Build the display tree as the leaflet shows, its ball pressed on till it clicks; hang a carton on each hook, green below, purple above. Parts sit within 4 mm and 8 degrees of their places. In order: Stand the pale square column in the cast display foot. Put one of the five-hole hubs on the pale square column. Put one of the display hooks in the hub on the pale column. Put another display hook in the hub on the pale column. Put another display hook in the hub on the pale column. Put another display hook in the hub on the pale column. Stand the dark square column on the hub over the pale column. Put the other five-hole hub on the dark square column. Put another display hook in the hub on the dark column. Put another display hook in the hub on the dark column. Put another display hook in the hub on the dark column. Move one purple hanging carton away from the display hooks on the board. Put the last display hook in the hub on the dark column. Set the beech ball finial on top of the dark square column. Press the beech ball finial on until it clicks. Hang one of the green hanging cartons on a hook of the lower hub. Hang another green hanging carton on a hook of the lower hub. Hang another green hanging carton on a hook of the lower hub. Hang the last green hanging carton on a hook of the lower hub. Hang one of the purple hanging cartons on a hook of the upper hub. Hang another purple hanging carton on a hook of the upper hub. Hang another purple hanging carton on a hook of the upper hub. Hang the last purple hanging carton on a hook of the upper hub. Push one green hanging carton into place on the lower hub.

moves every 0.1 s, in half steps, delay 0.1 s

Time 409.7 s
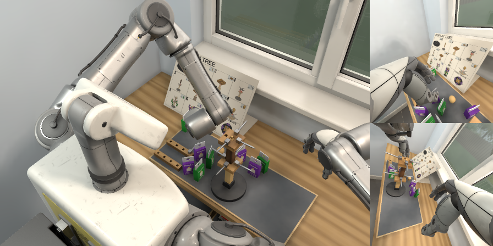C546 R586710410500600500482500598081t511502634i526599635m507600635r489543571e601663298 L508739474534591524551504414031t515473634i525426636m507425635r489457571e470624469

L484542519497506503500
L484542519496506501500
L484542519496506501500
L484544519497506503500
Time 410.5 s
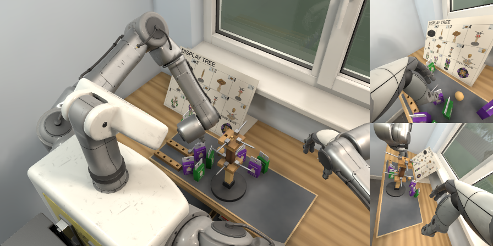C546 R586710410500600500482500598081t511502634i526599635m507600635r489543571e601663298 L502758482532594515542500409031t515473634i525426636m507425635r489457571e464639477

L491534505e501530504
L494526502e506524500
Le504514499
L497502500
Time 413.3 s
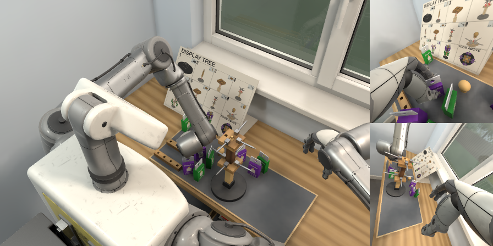C546 R586710410500600500482500598081t511502634i526599635m507600635r489543571e601663298 L501780483531594514540500408020t515469634i525433635m507433635r489457571e465659477

Lt500494499i500502500
Lt501487497i499506499m500502499r500500497
Lt501484496i499508498m500506497
Lt501487497r500500497
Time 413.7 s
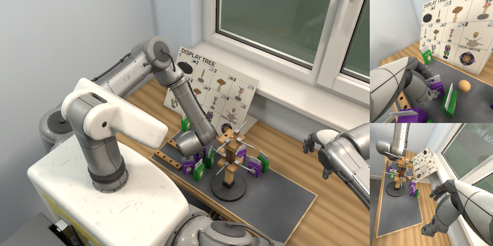C546 R586710410500600500482500598081t511502634i526599635m507600635r489543571e601663298 L501780483531594514540500408018t516467634i525433635m507433635r489457570e465659477

L497486503t501488497i499508498m499508497r500500497
L499462508500504500500t501487497r500500497
L502440521500510500500t501487496i499507498r500500497
L504426536500518500500t501487496r500499497e451438523
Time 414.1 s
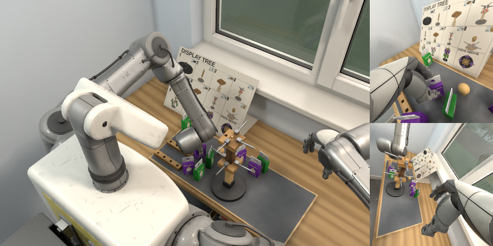C546 R586710410500600500482500598081t511502634i526599635m507600635r489543571e601663298 L501775484531594513538500408017t516467634i525434635m506434635r489457566e465656478

L508430556499526498500t501486496m500506497r500499497e432440528
L511448575499534498500t500487496r500499497e428458527
L512484582500538500500t500487496e434490524
L512528576502536499500t500487496r500499498e456530519
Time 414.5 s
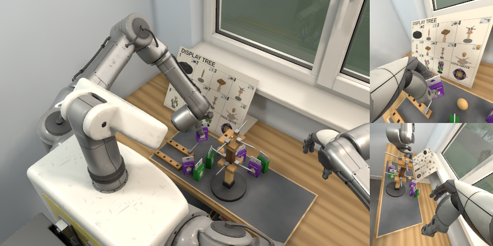C546 R586710410500600500482500598081t511502634i526599635m507600635r489543571e601663298 L504763497533594506518500402017t516467634i525434635m506434635r489456562e452643483

L509554560500528497500t500487497e465558517
L505560540500518497500t500487497r500498499e476568512
L500546521502510499500t500487497
L497522505t500486496
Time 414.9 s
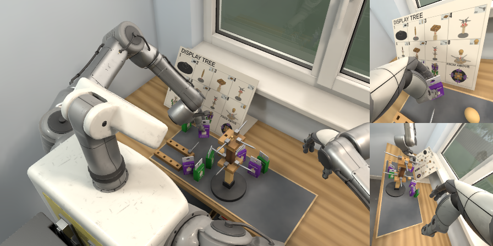C546 R586710410500600500482500598081t511502634i526599635m507600635r489543571e601663297 L506774509534594499500499400017t516467634i525434635m506434635r489454560e444652487

Lt500486496m500506498
L497500497t500486496
L499500498t500486496
Lt500487496
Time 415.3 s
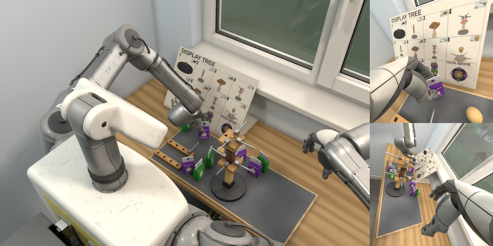C546 R586710410500600500482500598081t511502634i526599635m507600635r489543571e601663297 L506775509534594500499500400017t516467634i525434635m507434635r489453560e444655487

Lt500487496
L497500500499502498500t499487496
L496504498496504495500t499487496
L496510498496504495500t499487496
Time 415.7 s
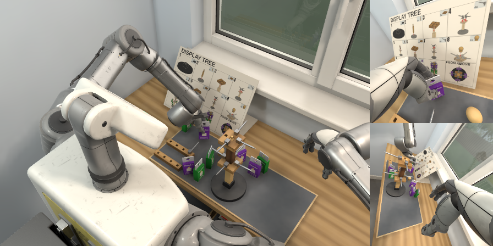C546 R586710410500600500482500598081t511502634i526599635m507600635r489543571e601663298 L506776509535594499498499400017t516467634i525434635m507434635r489453560e443655487

L496516498497502497500t499487496
L497518500t499487496
L500516500t499487496
L499512498t499487496
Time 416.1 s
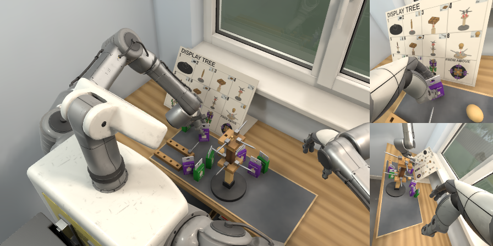C546 R586710410500600500482500598081t511502634i526599635m507600635r489543571e601663297 L506779509537593496496498400017t516467634i525434635m507434635r489453560e442658487

Lt499487496
Lt499487496
Lt499487496
Lt499487496
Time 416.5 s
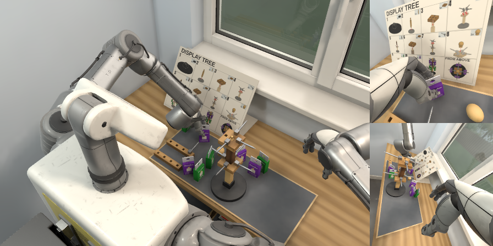C546 R586710410500600500482500598081t511502634i526599635m507600635r489543571e601663297 L506781509537593497496498400017t516467634i525434635m507434635r489453560e442660487

L497502500t499493498i500503499m500503499
L497502497t500500501i500500501m500501500
Lt500501500i500499500m500499500
L497502497m500499500
Lt500500499i500499499m500499499
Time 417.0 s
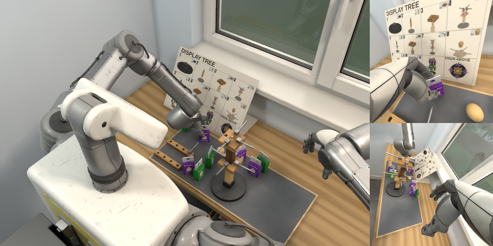C546 R586710410500600500482500598081t511502634i526599635m507600635r489543571e601663298 L506781509537593497496498400020t515469634i526433636m507433635r489453560e442660487

Lt500501500i500498500m500499500
L493486501t499505500i500494500m500494500
L486462502t499505500i500494500m500493500r500502505
L479440502t499503500i500495500r500503507
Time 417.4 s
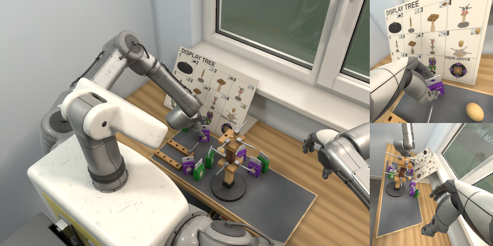C546 R586710410500600500482500598081t511502634i526599635m507600635r489543571e601663298 L506780509537593496496498400024t515471634i526430635m507431635r489453560e442659487

L476430499m500498500r500503507e460450508
L480430498t500499500r500501506e455452506
L489436499r500500504
L494452500
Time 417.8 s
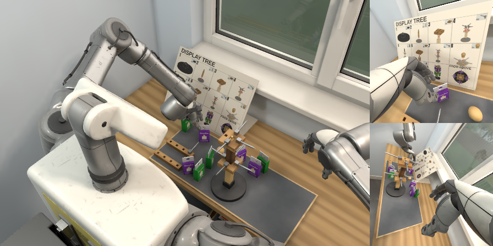C546 R585710410500600500482500598081t511502634i526599635m507600635r489543571e601663297 L502765509537593497497498400032t515474634i526426635m507425635r489457569e432646489

hold
L500494500r500500501
hold
hold
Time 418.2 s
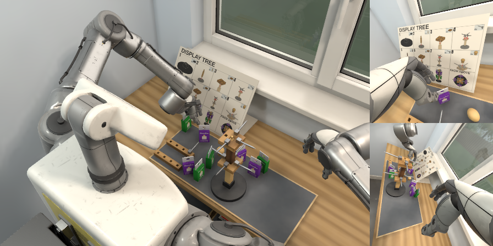C546 R586710410500600500482500598081t511502634i526599635m507600635r489543571e601663298 L502760509537593497496498400031t515473634i526426635m507425635r489456571e431644489

hold
Lt500501501i500498501
Lt498509502i498489503m499508496
Lt496522502i496476502m498523476
Lt495531499i492469498m499524460
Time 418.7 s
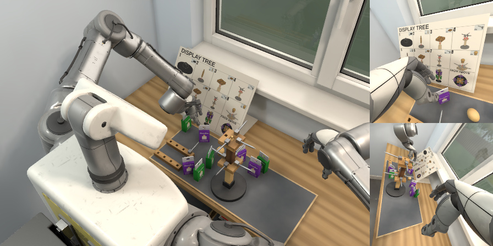C546 R586710410500600500482500598081t511502634i526599635m507600635r489543571e601663298 L502760509537593497496498400038t514478635i525418638m506430632r489456571e431644489

Lt496528497i494474496m502515457
Li495486497
Lm500503489
Lm500502493
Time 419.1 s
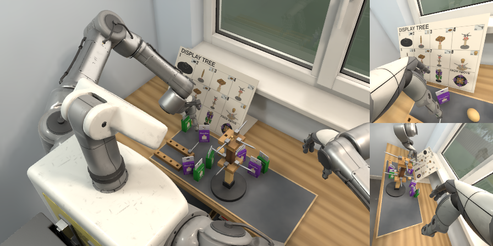C546 R586710410500600500482500598081t511502634i526599635m507600635r489543571e601663298 L502760509537593496496498400074t509509633i517388634m506451586r489456571e431644489

hold
L494500500500498500500t501495501i500503501
L488500502500496503500t501491501i499506501
L481502506498494504500t502489500i500509500
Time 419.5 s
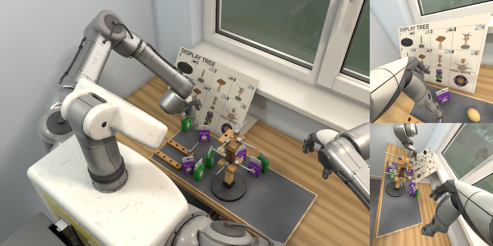C546 R586710410500600500482500598081t511502634i526599635m507600635r489543571e601663298 L501761509536593497497498400069t509507634i517391635m506453580r489456571e431644489

L478502508497492505500t502490500i500510500
L474504509496490508500t501491500i500510500
L471504512498490510500t502490500i500510500
L466504513498488510500t502489500i500510500
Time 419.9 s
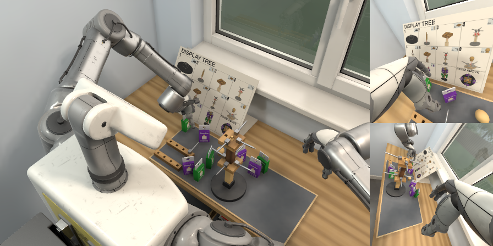C546 R586710410500600500482500598081t511502634i526599635m507600635r489543571e601663298 L496762511532595497504495400050t511494634i516404636m506453580r489456571e431643489

L463506513496486511500t502490500i500510500e487510503
L463506513496486511500t502490500i500510500e483512504
L462506514495486510500t502491500i500511500
L462506514495486510500t501492500i500511500
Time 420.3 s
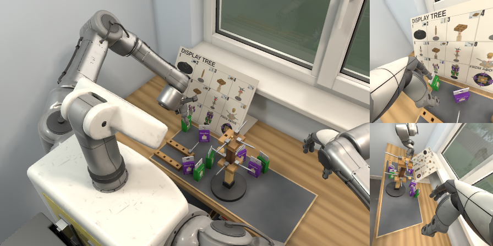C546 R586710410500600500482500598081t511502634i526599635m507600635r489543571e601663297 L488763514525597497514493401031t513482634i516417636m506453580r489456571e428644489

L462508511495484512500t501493500i500511499
L468508506496484514500t501493500i500506499
L476508499496482514500t501492500i500506500
L482508494494482515500t500499499i500504499r500500499e508520501
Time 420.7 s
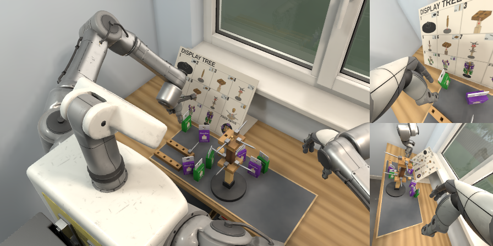C546 R586710410500600500482500598081t511502634i526599635m507600635r489543571e601663298 L481765516517599496527492404016t515473634i517428635m506453580r489456571e428644489

L485508492494482515500t500501500i500499500r500501500e504526502
L487510488493482514500t500499500i500501500r500501500
L491510486495482512500r500500501
L496510483496482514500t501496500
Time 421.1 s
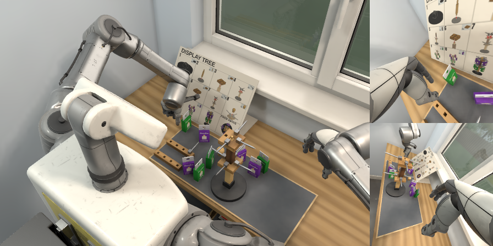C546 R585710410500600500482500598081t511502634i526599635m507600635r489543571e601663297 L478768514507600493541491409013t515471634i517429635m506453580r489457571e429648489

L497508481494482515500t500496499i500504499r500499499
L501510476493484514500t500500501i499501500r500500499
L504510473495482512500t500499500i500502500
L511508473496482514500t500494499i500506499m500500498r500500499
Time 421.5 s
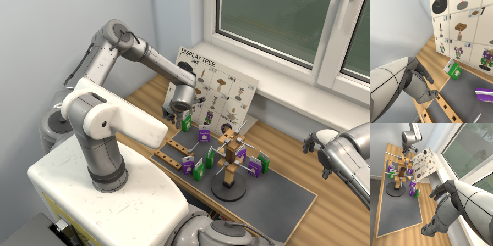C546 R586710410500600500482500598081t511502634i526599635m507600635r489543571e601663298 L477770510498599489553492416009t516468634i517432635m506453580r489457571e435651489

L518506469495486512500t500499500i500501500m500500501r500500501
L521506466496488511500t500501500i500498500m500500501r500500501
L520508465498488510500i499496501
L523508465496488508500
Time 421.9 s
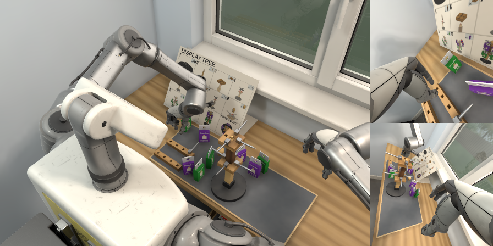C546 R586710410500600500482500598081t511502634i526599635m507600635r489543571e601663298 L481772503490599486563495422007t516467634i517433635m507453580r489457571e444656487

L523506465495488510500
L521506466495488510500
L521506466496488508500
L521506466496488508500
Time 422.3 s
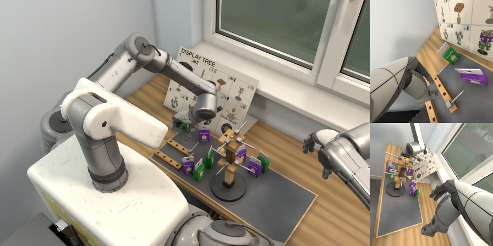C546 R586710410500600500482500598081t511502634i526599635m507600635r489543571e601663297 L486774496485597482570497429009t516467634i516431636m507453580r489457571e451661484

L521506466496488508500
L518510472496490508500
L515514477498492507500
L510518484498494504500
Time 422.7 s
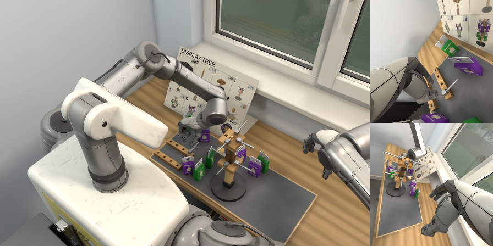C546 R586710410500600500482500598081t511502634i526599635m507600635r489543571e601663297 L491776489480596478576501435009t516467634i516431636m507453580r489457571e458666481

L502518490
L497514497
hold
hold
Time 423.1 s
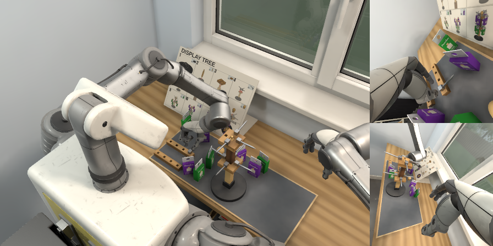C546 R586710410500600500482500598081t511502634i526599635m507600635r489543571e601663297 L492779487479595477577501437009t516467634i516431636m507453580r489457571e461670479

hold
hold
L497514500500498500500
L497530500
L496534498
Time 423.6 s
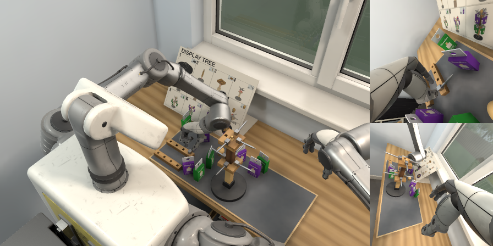C546 R586710410500600500482500598081t511502634i526599635m507600635r489543571e601663297 L492781487480595477578501437009t516467634i516431636m507453580r489457571e461672478

L496528498
L497516500
hold
L497498500
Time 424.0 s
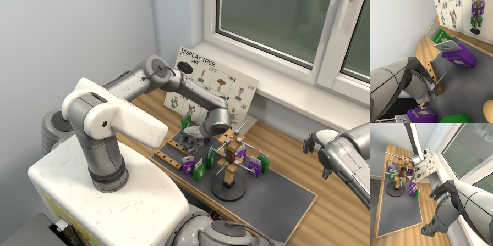C546 R586710410500600500482500598081t511502634i526599635m507600635r489543571e601663297 L492787487479595477578501437009t516467634i516431636m507453580r489457571e462677477

L497498500500500500500
hold
hold
Li500503500
Lt501496501i501506500
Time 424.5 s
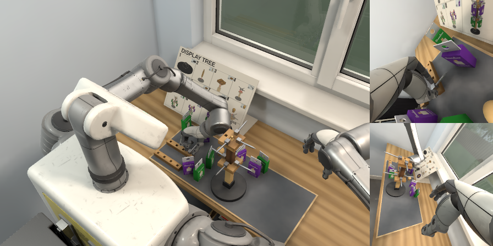C546 R586710410500600500482500598081t511502634i526599635m507600635r489543571e601663297 L492787487479595477578501437009t516467634i516431636m507453580r489457571e462677477

Li501506500
Li501506500
Lt501495500i500501500
Lt500497499i500504499
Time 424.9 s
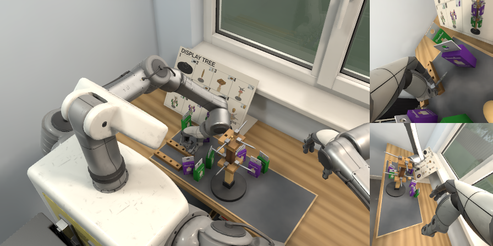C546 R586710410500600500482500598081t511502634i526599635m507600635r489543571e601663297 L492786487479595477578501437003t516464635i517436636m507453580r489457571e462677477

Lt501492498i501509497m500500498r500500498
Lt501488496i502514495m500500496r500500497
L496496498t501486496i502515495r500500497
L496480498t501487495m500500497r500500497
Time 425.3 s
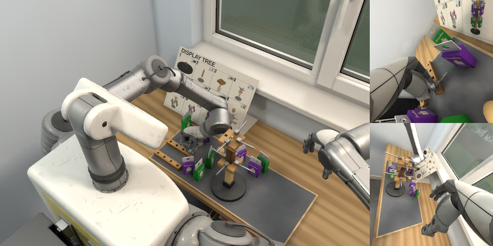C546 R586710410500600500482500598081t511502634i526599635m507600635r489543571e601663297 L492786487479595477578501437001t516463635i517438636m507453578r489457569e462677477

L497460500t501487495m500500497r500500497
L500438497500498500500t501487496i502513495m500500497r500500497
L502420493500494500500t501487496m500500497r500500497
L510408484500480500500t501487496m500500497r500499497
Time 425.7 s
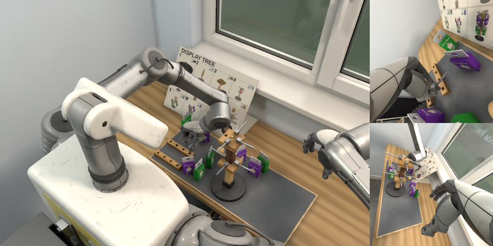C546 R586710410500600500482500598081t511502634i526599635m507600635r489543571e601663297 L492776487480595477578501438002t516463634i517438636m507453574r489457566e461671479

L518404475498466501500t501486496m500500497r500499497
L525400468498458501500t501486496m500500497r500499497e506454500
L527400467498456501500t501486496m500500497r500499498
L529402463499454498500t501487496m500500497r500499498
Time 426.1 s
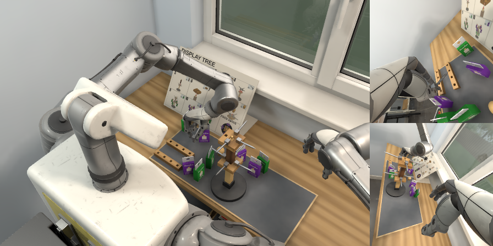C546 R586710410500600500482500598081t511502634i526599635m507600635r489543571e601663297 L497756481487595473591501459002t516463634i517438636m507453571r489455562e459658481

L527402461499452498500t501487496m500499498r500498499
L530402459498448501500t501487496m500499498
L532406454497444500500t501486496
L535412452497442500500t501486496
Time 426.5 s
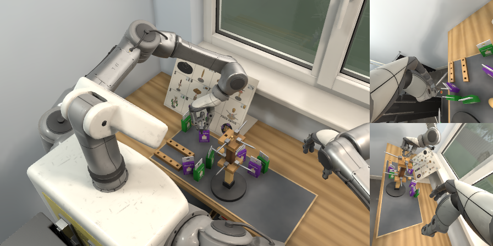C546 R586710410500600500482500598081t511502634i526599635m507600635r489543571e601663297 L506732471500596471600501501002t516463634i517438636m507451568r489453560e456647482

L537416451497440500500t501487496
L537426451497438500500t501487496e493480501
L537438451497436500500t501487496e493482501
L537450448499436498500t500487496
